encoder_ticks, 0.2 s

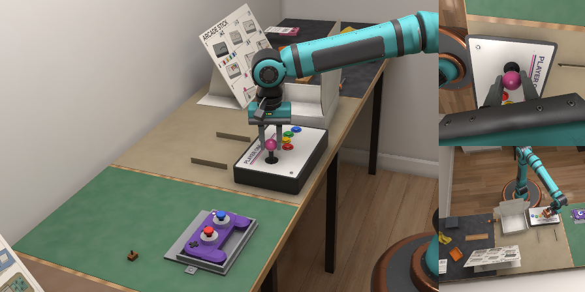R joints -41 -4 104 0 79 96, 481 360 958, 0 0 -100, 82 57 0, 32. Base. Camera -312 1335 1680, 62 -61 -49, -73 -68 -8
1587,2002,3235,2049,2952,3140,32,0,0,2048

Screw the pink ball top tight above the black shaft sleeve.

1587,2001,3236,2048,2952,3510,29,0,0,2048
